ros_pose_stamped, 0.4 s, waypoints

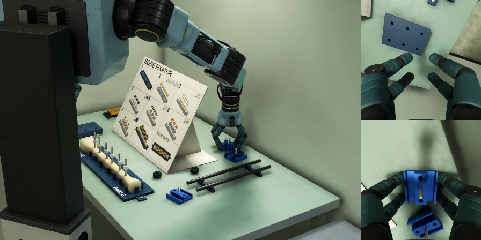R 544 -291 16, 9 4 -100, 47 -88 0, 48, tips 19 -32 131, 19 32 131, -19 32 131, -19 -33 131. L 422 278 140, 0 0 -100, -95 30 0, 24, tips 19 20 131, 19 -20 131, -19 -19 131, -19 20 131. Base. Camera -1110 -796 795, 86 36 -37, 38 -92 0
right_pose: {position: {x: 0.5439, y: -0.2911, z: 0.0164}, orientation: {x: -0.969, y: -0.242, z: -0.048, w: 0.011}}
right_gripper: {position: 0.0480}
right_thumb: {thumb_x: 0.0190, thumb_y: -0.0320, thumb_z: 0.1312}
right_index: {index_x: 0.0186, index_y: 0.0322, index_z: 0.1312}
right_middle: {middle_x: -0.0186, middle_y: 0.0323, middle_z: 0.1309}
right_ring: {ring_x: -0.0186, ring_y: -0.0325, ring_z: 0.1307}
left_pose: {position: {x: 0.4223, y: 0.2783, z: 0.1401}, orientation: {x: 0.590, y: -0.807, z: 0.003, w: 0.000}}
left_gripper: {position: 0.0244}
left_thumb: {thumb_x: 0.0186, thumb_y: 0.0203, thumb_z: 0.1306}
left_index: {index_x: 0.0186, index_y: -0.0204, index_z: 0.1308}
left_middle: {middle_x: -0.0186, middle_y: -0.0195, middle_z: 0.1310}
left_ring: {ring_x: -0.0186, ring_y: 0.0197, ring_z: 0.1310}
base: {forward: 0.0000, left: 0.0000, turn_left: 0.000}

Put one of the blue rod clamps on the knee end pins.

right_pose: {position: {x: 0.5433, y: -0.2915, z: 0.0407}, orientation: {x: -0.969, y: -0.243, z: -0.049, w: 0.011}}
right_gripper: {position: 0.0314}
right_thumb: {thumb_x: 0.0190, thumb_y: -0.0187, thumb_z: 0.1277}
right_index: {index_x: 0.0186, index_y: 0.0114, index_z: 0.1261}
right_middle: {middle_x: -0.0186, middle_y: 0.0122, middle_z: 0.1259}
right_ring: {ring_x: -0.0186, ring_y: -0.0141, ring_z: 0.1266}
left_pose: {position: {x: 0.4226, y: 0.2780, z: 0.1402}, orientation: {x: 0.590, y: -0.807, z: 0.003, w: 0.000}}
left_gripper: {position: 0.0246}
left_thumb: {thumb_x: 0.0187, thumb_y: 0.0198, thumb_z: 0.1305}
left_middle: {middle_x: -0.0186, middle_y: -0.0194, middle_z: 0.1309}
left_ring: {ring_x: -0.0186, ring_y: 0.0201, ring_z: 0.1311}
